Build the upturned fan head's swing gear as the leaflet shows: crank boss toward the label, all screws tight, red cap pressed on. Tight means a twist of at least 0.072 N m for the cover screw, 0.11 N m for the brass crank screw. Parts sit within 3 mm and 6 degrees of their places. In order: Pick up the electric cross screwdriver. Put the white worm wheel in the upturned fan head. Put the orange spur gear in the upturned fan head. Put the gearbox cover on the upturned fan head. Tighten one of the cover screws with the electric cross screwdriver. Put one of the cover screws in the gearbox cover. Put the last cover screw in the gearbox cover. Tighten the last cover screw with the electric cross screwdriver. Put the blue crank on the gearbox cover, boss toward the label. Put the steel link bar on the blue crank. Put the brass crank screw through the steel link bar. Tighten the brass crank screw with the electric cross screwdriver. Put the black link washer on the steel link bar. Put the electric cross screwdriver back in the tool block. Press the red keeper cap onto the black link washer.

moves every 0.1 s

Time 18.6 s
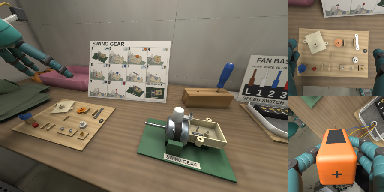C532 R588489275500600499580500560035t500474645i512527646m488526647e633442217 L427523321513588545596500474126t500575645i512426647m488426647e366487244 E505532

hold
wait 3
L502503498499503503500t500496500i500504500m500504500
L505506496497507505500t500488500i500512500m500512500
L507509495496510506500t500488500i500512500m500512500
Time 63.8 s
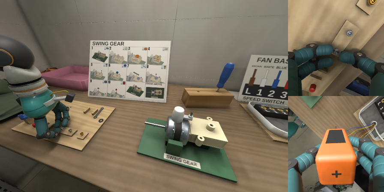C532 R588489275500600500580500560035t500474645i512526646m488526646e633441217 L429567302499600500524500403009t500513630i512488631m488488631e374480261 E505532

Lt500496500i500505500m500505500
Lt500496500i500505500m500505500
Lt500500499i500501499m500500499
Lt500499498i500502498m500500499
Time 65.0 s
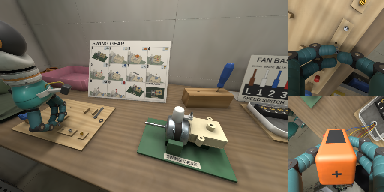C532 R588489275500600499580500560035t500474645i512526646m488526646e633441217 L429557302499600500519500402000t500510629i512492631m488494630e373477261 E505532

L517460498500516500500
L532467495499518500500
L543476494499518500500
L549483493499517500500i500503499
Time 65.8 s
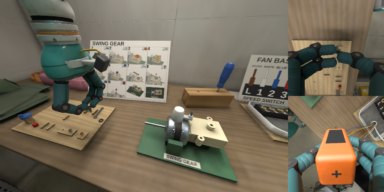C532 R588489275500600499580500560035t500474645i512526646m488526646e633441217 L466539297499600500467500405000t500510629i512492631m488494630e392476280 E505532

L552487492499517500500
L552487493499516499500
L551489493500516499500
L551490492500517500500
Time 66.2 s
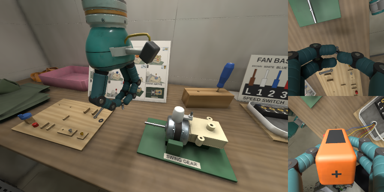C532 R588489275500600499580500560035t500474645i512526646m488526646e633441217 L489533294499600500445499416000t500510629i512492631m488494630e412476290 E505532

L552492492500517500500
L553494492500517499500
L553496492500517499500
L553497492501517499500
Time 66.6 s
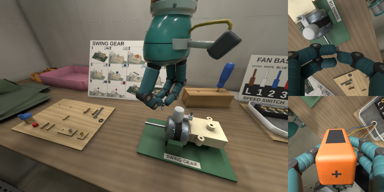C532 R588489275500600499580500560035t500474645i512526646m488526646e633441217 L509531291499600499428499431000t500510629i512492631m488494630e435475295 E505532

L553498492501517499500
L550503492500516500500
L539520494500512500500
L526535496500508499500
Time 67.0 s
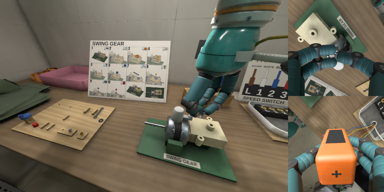C532 R589489277500600500580500560035t500474645i512526646m488526646e635442219 L531535289498600500414498449000t500510629i512492631m488494630e457477295 E505532

L512536499
L503527500
L500514500i500503498
hold
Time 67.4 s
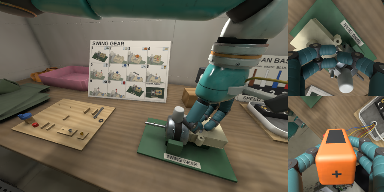C532 R588489275500600500580500560035t500474645i512526646m488526646e633441217 L533546287499600500412499452000t500510629i512492631m488494630e459482292 E505532

L499500500
L499500500
hold
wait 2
L501501499501501500500
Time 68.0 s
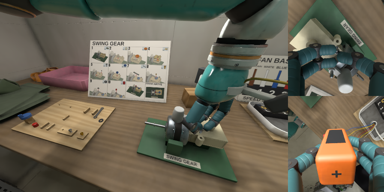C532 R588489275500600500580500560035t500474645i512526646m488526646e633441217 L533546287500600500412499452000t500510629i512492631m488494630e459482292 E505532

L501503498502501500500
L501504496502500500500
L501504496
L501504497501500500500
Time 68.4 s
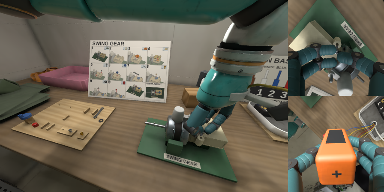C532 R588489275500600499580500560035t500474645i512526646m488526646e633441217 L533547286500600502412501452000t500510629i512492631m488494630e459483292 E505532

L500504499
L500505499
L500505500
L500505500
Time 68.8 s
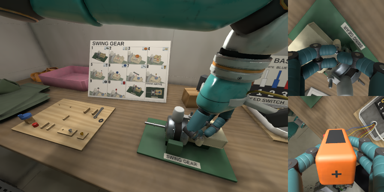C532 R588489275500600499580500560035t500474645i512526646m488526646e633441217 L533550286499600503412501452000t500510629i512492631m488494630e460484291 E505532

L500504500
L500503500
L500502500
hold
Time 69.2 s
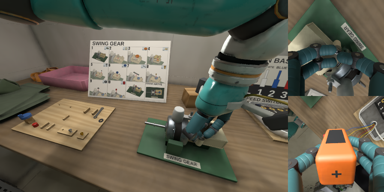C532 R588489275500600500580500560035t500474645i512526646m488526646e633441217 L533551286499600503412501452000t500510630i512492631m488494630e460484291 E505532

L500500500
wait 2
Lt500499500i500501499
Lt500501500i500501500
Lt500502500i500498500m500498500
Lt500503500i500497500m500497500
Lt500503500i500496500m500496500
Lt500501500
Lm500497500
hold
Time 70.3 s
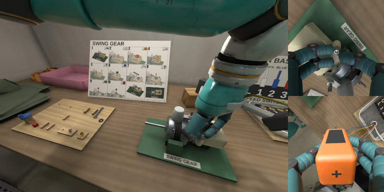C532 R588489275500600500580500560035t500474645i512526646m488526646e633441217 L533551286500600503412501452007t500513630i512488631m488489630e460484291 E505532

hold
hold
L500494500t500505500i500495500m500494501
L500485500
L499469500501500499500
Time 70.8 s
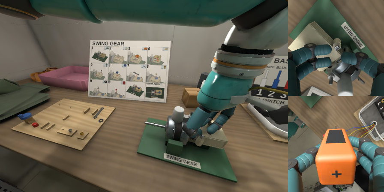C532 R588489275500600499580500560035t500474645i512526646m488526646e633441217 L533546286500600503412501452016t500517630i512484631m488485631e459483291 E505532

L494458500502498498500t500501500m500498500
L478464503502491497500
L460478505501484496500e455496507
L450491507502480495500
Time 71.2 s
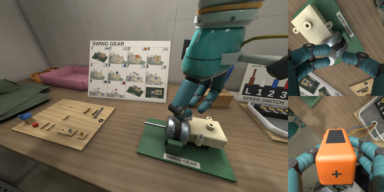C532 R589490277500600500580500560035t500474645i512526646m488526646e635442219 L523534289505600507422508438017t500518630i512483631m488483631e449477296 E505532

L448499508502478495500
L448503507501478496500
L448504507501478497500
L448506508501478498500
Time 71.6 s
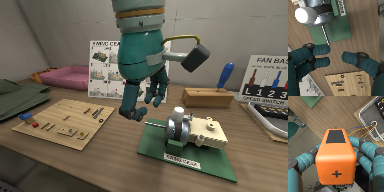C532 R588489275500600500580500560035t500474645i512526646m488526646e633441217 L499535291508599511447514417017t500518630i512483631m488483631e423478293 E505532

L448509507500478498500
L449511507500478499500
L449512507499478500500
L450513508498478500500
